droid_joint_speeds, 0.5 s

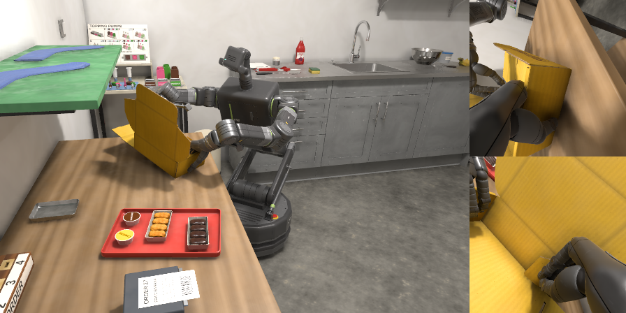R joints 119 36 -80 92 49 -72 42, 726 -151 95, 38 -16 -91, 91 26 33, 0, tips 14 39 124, 22 48 125, 4 49 125, -12 51 121, -27 53 109. L joints 106 13 -54 43 105 -83 -107, 734 37 22, 46 -34 -82, 54 84 -5, 3, tips 20 -44 123, 20 -65 125, 4 -59 125, -12 -55 121, -27 -58 109. Torso joints 73. Base. Camera 1689 670 595, -82 -38 -42, -43 90 2

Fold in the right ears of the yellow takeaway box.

[0.06, 0.38, 0.29, 0.18, 0.83, 0.33, -0.79, 0.19, 0.001, -0.086, 0.002, 0.000, 0.085, 0.002, 0.000, 0.081, 0.002, 0.000, 0.085, 0.001, -0.003, 0.076, -0.001, 0.00, 0.00, 0.00, 0.00, 0.00, 0.00, 0.00, 1.00, 0.000, 0.000, 0.000, 0.000, 0.000, 0.000, 0.000, 0.000, 0.000, 0.000, 0.000, 0.000, 0.000, 0.000, 0.000, 0.000, 0.000, 0.000, 0.000]
